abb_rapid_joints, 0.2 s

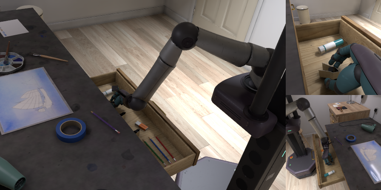R joints -61 75 -2 82 87 -47 16, 488 425 675, 45 37 -81, 74 -66 11, 32, tips 15 23 124, 24 70 125, 6 70 125, -10 42 58, -22 40 53. Torso joints 637. Camera -483 997 1628, 62 -48 -62, -54 -84 11
MoveAbsJ [-60.9,74.8,-2.0,81.6,87.0,-47.1,15.6], vmax, fine, tool0;
g_MoveTo 31.9;
Set_thumb [15.0,23.2,124.2];
Set_index [23.6,70.1,125.3];
Set_middle [6.0,70.3,125.3];
Set_ring [-9.8,41.9,58.5];
Set_little [-22.1,40.3,53.3];
Set_torso [636.8];

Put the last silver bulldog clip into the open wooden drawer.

MoveAbsJ [-60.9,74.6,-2.0,81.7,87.0,-47.1,15.6], vmax, fine, tool0;
g_MoveTo 33.3;
Set_thumb [15.2,22.0,124.2];
Set_index [23.6,70.9,125.3];
Set_middle [5.9,71.2,125.3];
Set_ring [-9.9,40.9,62.6];
Set_little [-21.0,39.6,56.5];
